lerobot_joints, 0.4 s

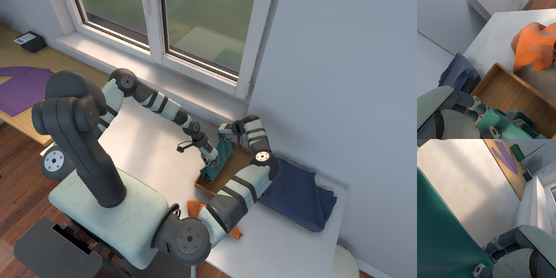R joints 98 20 63 62 36 -37 -122, 596 -73 130, 10 -1 -99, 1 100 -1, 3, tips 16 36 102, 19 52 106, 5 51 105, -10 45 103. L joints 115 4 42 97 5 -16 -78, 441 -73 128, 0 1 -100, 0 100 1, 4, tips 14 -36 102, 18 -53 105, 3 -52 105, -10 -49 103. Torso joints 746. Base. Camera -56 -287 1028, 55 25 -80, 49 -87 7
{"right_j1.pos": 97.7, "right_j2.pos": 20.4, "right_j3.pos": 63.1, "right_j4.pos": 62.0, "right_j5.pos": 35.6, "right_j6.pos": -36.8, "right_j7.pos": -121.6, "right_grip.pos": 3, "right_thumb_x.pos": 15.8, "right_thumb_y.pos": 36.2, "right_thumb_z.pos": 101.9, "right_index_x.pos": 18.8, "right_index_y.pos": 51.8, "right_index_z.pos": 105.6, "right_middle_x.pos": 5.2, "right_middle_y.pos": 51.0, "right_middle_z.pos": 105.5, "right_ring_x.pos": -10.5, "right_ring_y.pos": 44.7, "right_ring_z.pos": 102.7, "left_j1.pos": 115.1, "left_j2.pos": 4.4, "left_j3.pos": 42.5, "left_j4.pos": 96.8, "left_j5.pos": 4.5, "left_j6.pos": -15.9, "left_j7.pos": -77.9, "left_grip.pos": 4, "left_thumb_x.pos": 13.7, "left_thumb_y.pos": -36.1, "left_thumb_z.pos": 102.3, "left_index_x.pos": 18.1, "left_index_y.pos": -52.6, "left_index_z.pos": 105.1, "left_middle_x.pos": 2.6, "left_middle_y.pos": -52.0, "left_middle_z.pos": 104.6, "left_ring_x.pos": -10.3, "left_ring_y.pos": -49.0, "left_ring_z.pos": 102.7, "t1.pos": 745.8, "forward.pos": 0.0, "left.pos": 0.0, "turn_left.pos": 0.0}

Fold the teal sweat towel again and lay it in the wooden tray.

{"right_j1.pos": 98.3, "right_j2.pos": 24.3, "right_j3.pos": 60.9, "right_j4.pos": 62.9, "right_j5.pos": 34.7, "right_j6.pos": -38.9, "right_j7.pos": -123.8, "right_grip.pos": 0, "right_thumb_x.pos": 19.2, "right_thumb_y.pos": 68.6, "right_thumb_z.pos": 78.7, "right_index_x.pos": 16.1, "right_index_y.pos": 26.0, "right_index_z.pos": 92.1, "right_middle_x.pos": 4.4, "right_middle_y.pos": 36.4, "right_middle_z.pos": 98.2, "right_ring_x.pos": -10.4, "right_ring_y.pos": 44.1, "right_ring_z.pos": 102.5, "left_j1.pos": 113.3, "left_j2.pos": -1.0, "left_j3.pos": 44.4, "left_j4.pos": 91.8, "left_j5.pos": 5.4, "left_j6.pos": -16.0, "left_j7.pos": -75.0, "left_grip.pos": 0, "left_thumb_x.pos": 19.2, "left_thumb_y.pos": -69.8, "left_thumb_z.pos": 79.0, "left_index_x.pos": 16.3, "left_index_y.pos": -27.5, "left_index_z.pos": 93.0, "left_middle_x.pos": 3.7, "left_middle_y.pos": -39.4, "left_middle_z.pos": 98.6, "left_ring_x.pos": -10.0, "left_ring_y.pos": -47.2, "left_ring_z.pos": 102.0, "t1.pos": 745.8, "forward.pos": -0.2, "left.pos": 0.2, "turn_left.pos": 0.0}
